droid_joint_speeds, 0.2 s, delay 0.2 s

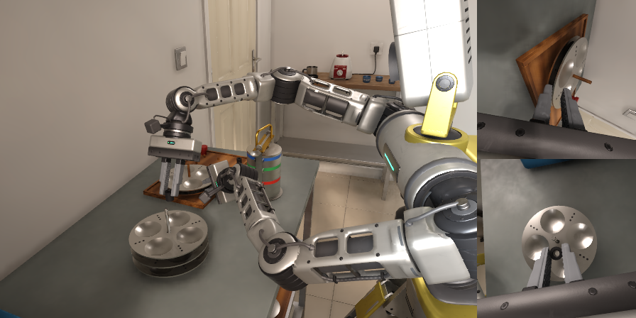R joints 106 18 -104 61 -52 67 -45, 573 -14 174, 7 50 -86, 99 -14 0, 18. L joints 59 -12 -71 65 22 -44 -55, 544 -248 56, 61 -62 -50, 35 -36 87, 15. Torso joints 383. Base. Camera 302 654 581, 15 -89 -43, -99 -15 -2

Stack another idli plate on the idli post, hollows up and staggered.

[-0.03, -0.19, 0.01, -0.13, -0.02, -0.03, 0.06, 1.00, 0.04, -0.18, -0.02, -0.42, 0.06, 0.24, -0.09, 0.86, 0.000, 0.000, 0.000, 0.00]
